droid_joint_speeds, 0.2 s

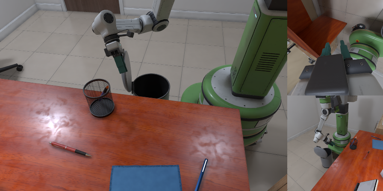R joints 77 32 -110 122 -106 97 -138, 504 193 689, -42 53 -73, 10 -78 -62, 34. Torso joints 265. Camera 245 859 1278, 17 -66 -73, -98 -21 -4

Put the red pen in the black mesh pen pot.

[-1.17, -0.33, 1.13, -0.26, 0.13, 0.38, 0.44, 0.64, 0.001]
